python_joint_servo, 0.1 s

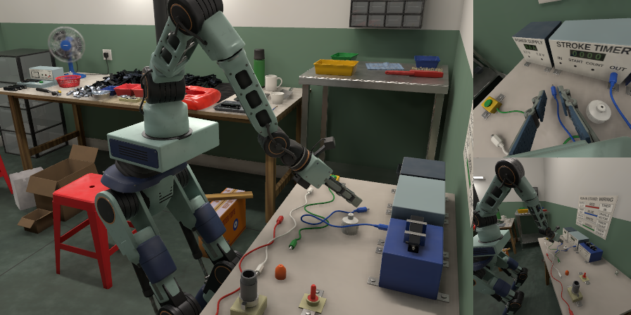R joints 34 49 32 124 -59 -24 -3, 558 124 832, 52 57 -64, 74 -67 1, 30. Torso joints 329. Camera 906 -905 1359, -53 77 -36, 83 56 -2
arm.servo_j([0.586, 0.855, 0.558, 2.158, -1.033, -0.420, -0.058])
arm.gripper.move(0.030)
torso.move(0.329)

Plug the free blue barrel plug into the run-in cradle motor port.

arm.servo_j([0.579, 0.861, 0.556, 2.148, -1.030, -0.417, -0.058])
